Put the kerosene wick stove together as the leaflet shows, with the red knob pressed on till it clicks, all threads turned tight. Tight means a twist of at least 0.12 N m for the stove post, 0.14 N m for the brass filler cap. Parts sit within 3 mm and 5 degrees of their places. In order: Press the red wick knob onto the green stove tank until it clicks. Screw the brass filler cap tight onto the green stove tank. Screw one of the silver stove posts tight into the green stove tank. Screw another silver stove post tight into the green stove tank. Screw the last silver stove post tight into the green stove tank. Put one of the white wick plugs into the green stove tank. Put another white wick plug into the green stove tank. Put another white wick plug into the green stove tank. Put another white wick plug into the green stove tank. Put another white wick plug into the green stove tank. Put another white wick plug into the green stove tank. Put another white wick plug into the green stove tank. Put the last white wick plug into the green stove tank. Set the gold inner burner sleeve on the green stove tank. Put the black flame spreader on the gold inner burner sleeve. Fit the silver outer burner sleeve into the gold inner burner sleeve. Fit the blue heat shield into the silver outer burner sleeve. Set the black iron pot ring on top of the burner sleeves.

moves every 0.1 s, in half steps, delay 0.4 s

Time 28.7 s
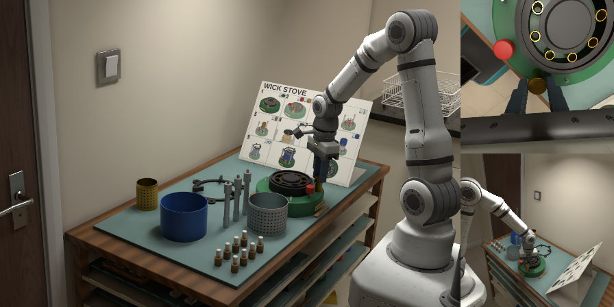C521 R574681664500600500474500597027e608557607

R500500500500618500500
R499500498500618500500
R499500498500618500500
R499500498500618500500
R499500498500618500500
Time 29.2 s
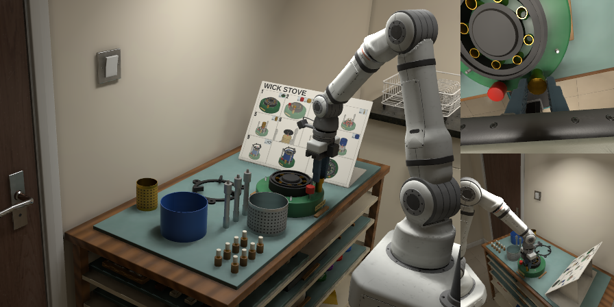C521 R574681664500600500575500566027e608557607

R499500498500618500500
R499500498500618500500
R499500498500618500500
R499500498501618502500
R499500498501618502500
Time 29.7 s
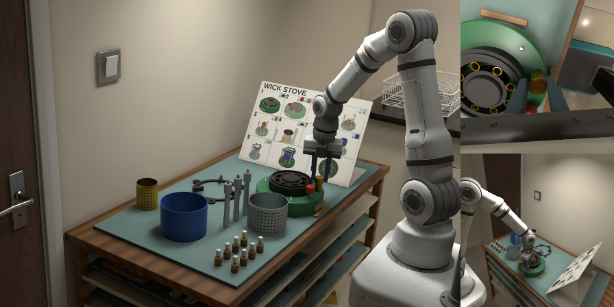C521 R574682664500600500592500461027e608557607

R499500498500618500500
R497500500500618500500
R497500500501618502500
R497500500501610502500
R497500500501570502500
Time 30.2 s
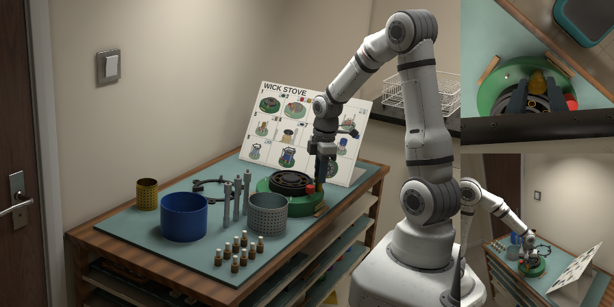C521 R574682664500600500506500400027e608557607

hold
R498500501500504500500
hold
hold
R498500501500456500510
